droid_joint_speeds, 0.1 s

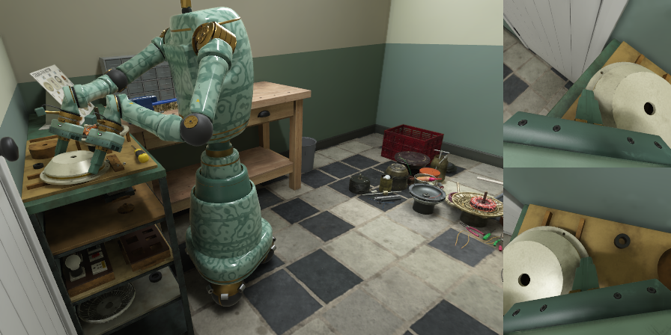R joints 71 -2 -74 64 61 -81 -122, 603 85 869, 47 20 -86, 49 -87 6, 0. L joints 40 37 -52 116 52 -122 -57, 509 244 862, 55 30 -78, 51 -86 2, 0. Torso joints 311. Base. Camera 487 1223 1237, -42 -80 -42, -87 49 -5

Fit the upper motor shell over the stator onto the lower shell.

[-0.03, 0.05, -0.01, 0.10, -0.05, 0.00, 0.09, 1.00, 0.00, 0.02, -0.01, -0.01, -0.02, 0.11, -0.06, 1.00, 0.000, 0.000, 0.000, 0.00]
